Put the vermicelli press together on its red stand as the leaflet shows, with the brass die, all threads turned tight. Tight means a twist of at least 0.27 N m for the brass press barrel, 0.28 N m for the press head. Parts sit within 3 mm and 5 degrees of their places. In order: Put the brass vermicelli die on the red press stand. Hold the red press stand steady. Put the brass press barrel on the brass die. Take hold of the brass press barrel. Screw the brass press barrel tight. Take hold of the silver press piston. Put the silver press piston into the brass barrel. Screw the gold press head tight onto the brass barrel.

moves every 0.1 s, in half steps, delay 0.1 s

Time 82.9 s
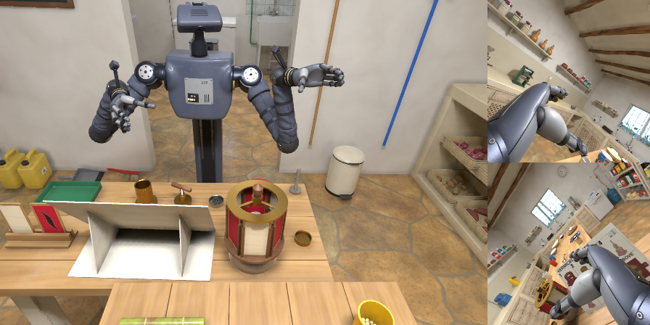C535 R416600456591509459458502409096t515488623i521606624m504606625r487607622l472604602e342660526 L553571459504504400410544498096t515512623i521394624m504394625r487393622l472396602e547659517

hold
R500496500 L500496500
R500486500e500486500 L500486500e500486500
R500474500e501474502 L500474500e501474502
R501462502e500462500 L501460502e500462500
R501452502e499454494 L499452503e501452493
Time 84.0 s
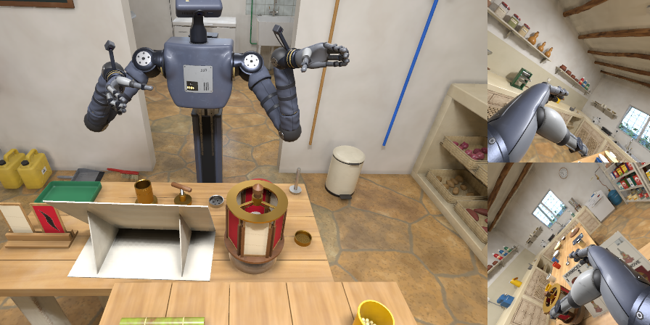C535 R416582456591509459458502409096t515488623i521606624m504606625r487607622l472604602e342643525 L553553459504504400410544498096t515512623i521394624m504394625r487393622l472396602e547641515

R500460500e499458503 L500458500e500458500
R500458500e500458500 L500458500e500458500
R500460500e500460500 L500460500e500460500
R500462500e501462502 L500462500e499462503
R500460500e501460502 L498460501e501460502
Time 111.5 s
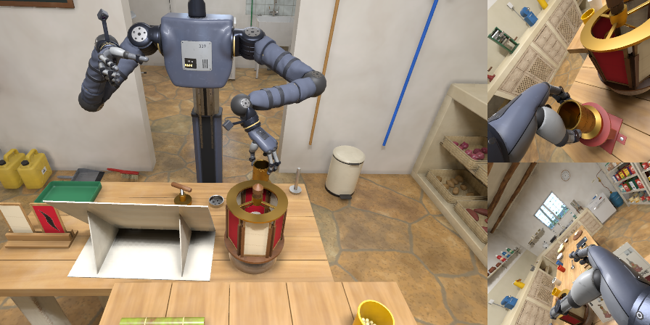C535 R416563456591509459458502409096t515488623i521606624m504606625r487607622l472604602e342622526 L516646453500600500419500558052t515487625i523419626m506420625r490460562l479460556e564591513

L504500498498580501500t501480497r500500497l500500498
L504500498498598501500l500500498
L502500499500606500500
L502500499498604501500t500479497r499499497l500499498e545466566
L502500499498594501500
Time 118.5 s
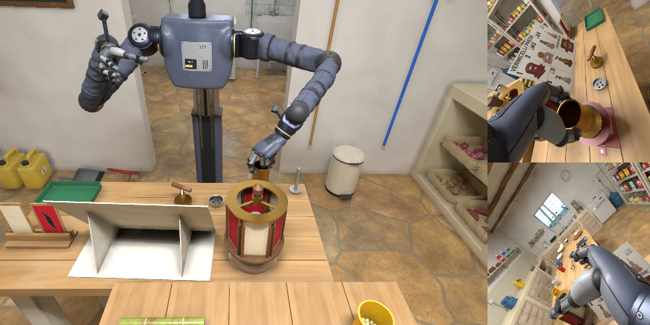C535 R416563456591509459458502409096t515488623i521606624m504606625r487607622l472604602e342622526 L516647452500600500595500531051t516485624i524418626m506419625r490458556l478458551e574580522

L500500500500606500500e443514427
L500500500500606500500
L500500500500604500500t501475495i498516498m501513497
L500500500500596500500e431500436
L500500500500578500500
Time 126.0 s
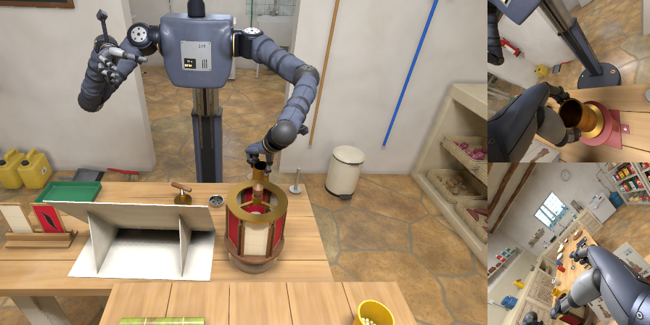C535 R416563456591509459458502409096t515488623i521606624m504606625r487607622l472604602e342622526 L515647452499600499558500419050t515485624i523418626m505422625r490457556l478458551e553584500

L504500500500500500500t495479496
hold
L505500502
hold
Lt497484498i499512499m501508499
L510500502501506497500t499495500i500503500m500502500
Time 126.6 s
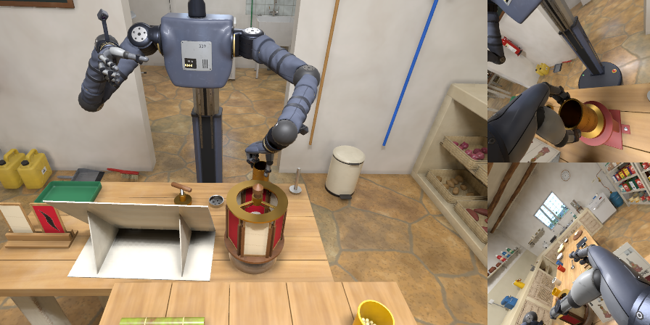C535 R416563456591509459458502409096t515488623i521606624m504606625r487607622l472604602e342622526 L514647452498600499559500420050t514486624i524419626m506422625r490457556l478458551e553584501

L512496503501508497500t500501500i500499500m500499500
L512474503t500502500i500498500m500498500
L512450503499502498500t500503500i500497500m501498500
L513428501488496497500t500505500i500497500m500497499
L516424496473488494500t501510500i500490500m501491499r500500503l500501501
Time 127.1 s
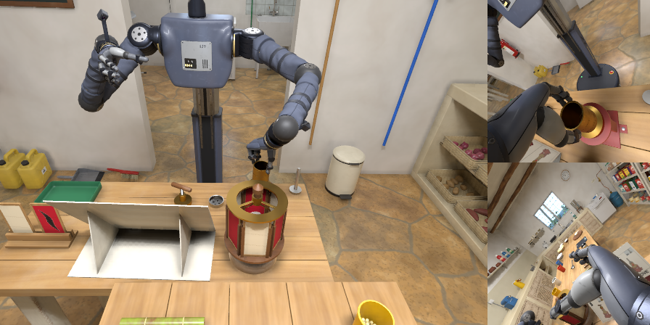C535 R416563456591509459458502409096t515488623i521606624m504606625r487607622l472604602e342622526 L517640452500600498557498418057t514489624i524415626m506417626r490457556l478458551e556580503

L518432486462472492500i500494500m500491500r500501504l500502505e561456552
Re500500500 L518444475455454495500m500494500r500504505l500501504
L513458469457444501500r500502506l501501506
L505468465460438508500r500500504
L499480468466436517500r500499503l501501504
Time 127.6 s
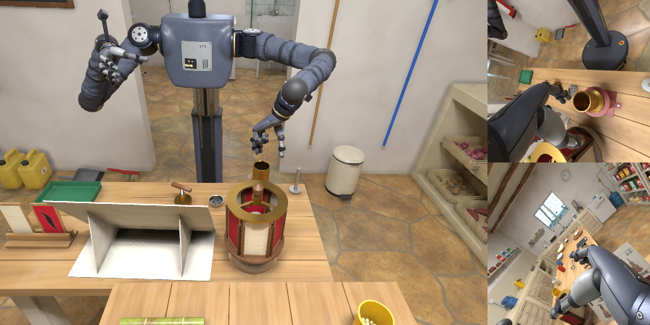C535 R416562456591509459458502409096t515488623i521606624m504606625r487607622l472604602e342622526 L521625445512593465581471450074t515498624i524409626m506409625r490460563l478460556e570572516

L495482467471436523500r500500502l500500502
L492484471474438531500
L489488474476440536500r500501501
L491490480480442541500
L493492483485444546500r500500501
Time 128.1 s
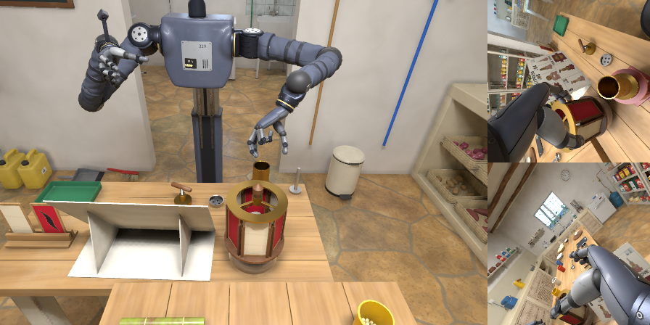C535 R416563456591509459458502409096t515488623i521606624m504606625r487607622l472604602e342622526 L519620436514585450599489510074t515498624i524409626m506408625r490460565l478461559e578574528

L497496488488446549500
L499498494491450550500
L506500498493454551500
L510502502495458550500
L514504507497464545500
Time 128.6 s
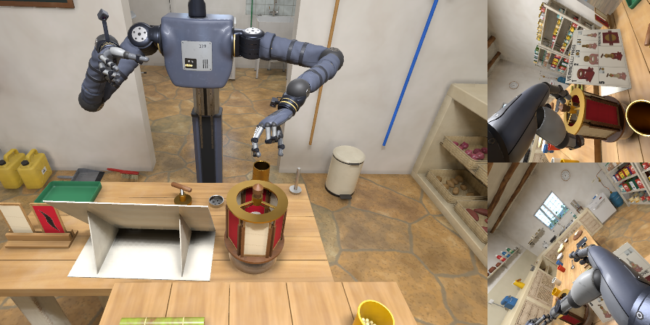C535 R416563456591509459458502409096t515488623i521606624m504606625r487607622l472604602e342622526 L519619434501584446578533553074t515498624i524409626m506408625r490460566l478461559e582577538

L515504509498468542500
L518506512501470539500
L521510513500470537500
L524512516502470536500
L530514520503470538500
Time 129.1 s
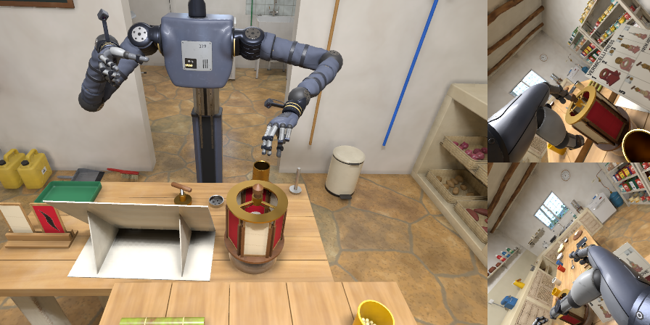C535 R416563456591509459458502409096t515488623i521606624m504606625r487607622l472604602e342622526 L523621437486581444544556570074t515498624i524409626m506408625r490460566l478461559e584584548

L534516523503470538500
L535520526503470538500e505512543
L539524531505470537500e505504543
L543526534507470536500
L541528535508472534500
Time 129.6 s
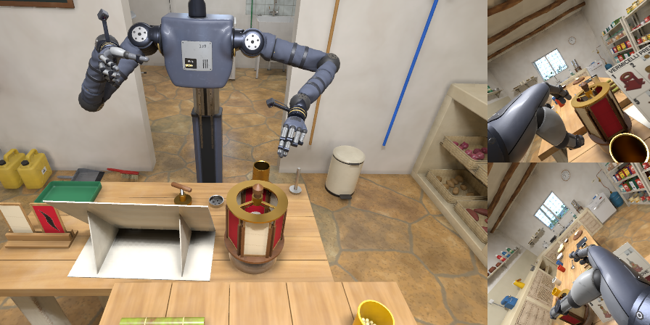C535 R416563456591509459458502409096t515488623i521606624m504606625r487607622l472604602e342622526 L532625444474577441502561579074t515498624i524409626m506408625r490460566l478461559e586587560

L536524535506476530500
L531524532506478524500
L529524531507480521500
L528522530507482521500e502484521
L530526535508480523500e497512540
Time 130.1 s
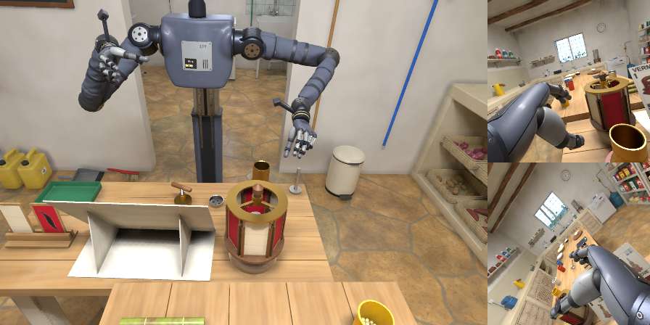C535 R416562456591509459458502409096t515488623i521606624m504606625r487607622l472604602e342622526 L541631452469573439472554579074t515498624i524409626m506408625r490460566l478461559e587582567

L545540555512472529500e488542575
L561552578517462536500
L564558595520458537500e469546611
L559558599521458534500e457548614
L550556596522460532500e447548610
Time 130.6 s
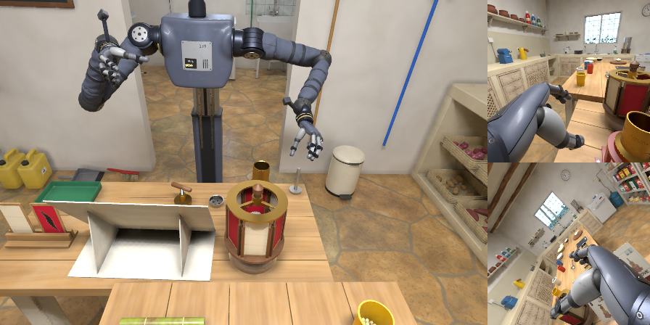C535 R417562456591509459458502409096t515488623i521606624m504606625r487607622l472604602e342622526 L554644471466571439435529570074t515498624i524409626m506408625r490460566l478461559e580594592

L542554593521464530500e441540601
L531546583520470526500e445530580
L523536569517476519500e454520561
L513520540511486511500e473510533
hold
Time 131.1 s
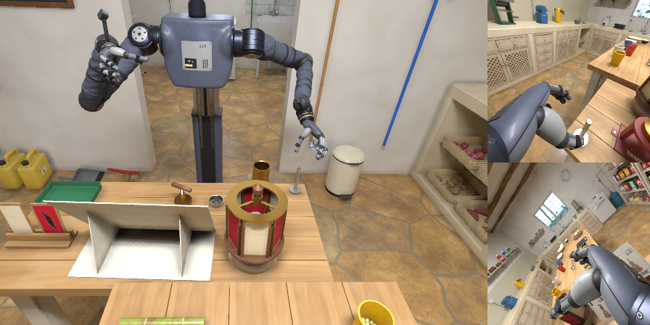C535 R416562456591509459458502409096t515488623i521606624m504606625r487607622l472604602e342622526 L564655493466574442414501551074t515498624i524409626m506408625r490460566l478461559e567601611

hold
hold
hold
hold
Lm500501500
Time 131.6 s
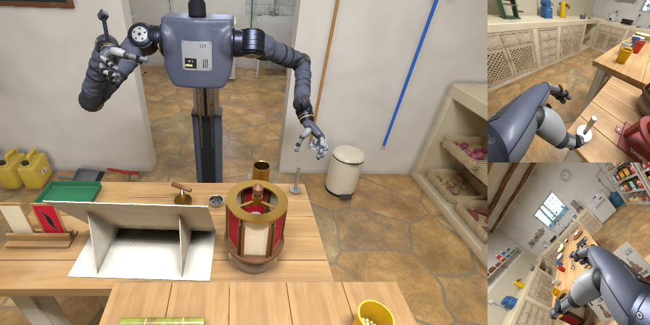C535 R416563456591509459458502409096t515488623i521606624m504606625r487607622l472604602e342622526 L564656493466574442414500550074t515498624i524409626m506408625r490460566l478461559e567601611

Lt500503500i498496500m500510498
Lt500508500i495491499m499532485
Lt500512499i494488498m500545462
Lt500511499i493490498m500534455
Lm501516469
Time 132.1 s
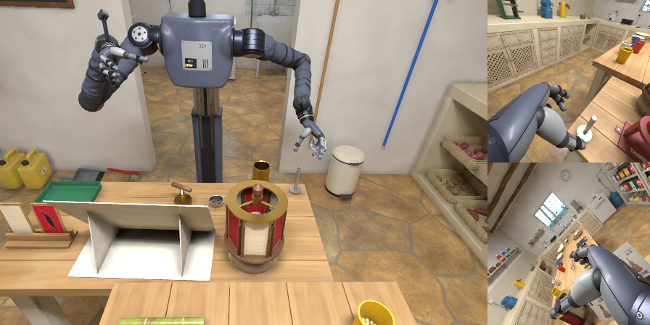C535 R416563456591509459458502409096t515488623i521606624m504606625r487607622l472604602e342622526 L564656493466574442414500551069t515508624i518398625m505449600r490460566l478461559e567601611

Lm501504487
Lm500501494
hold
Le493510505
Le479528511
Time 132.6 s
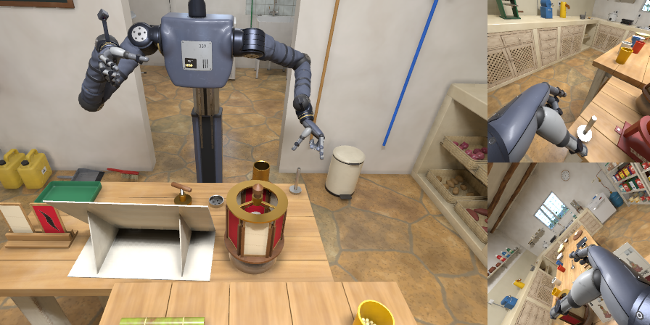C535 R416563456591509459458502409096t515488623i521606624m504606625r487607622l472604602e342622526 L564656493466574442414500551071t515512623i515394624m506456575r490460566l478461559e567602612

Le464544513
Le459550511
Le455554511
Le451554508
L500500500e460542504
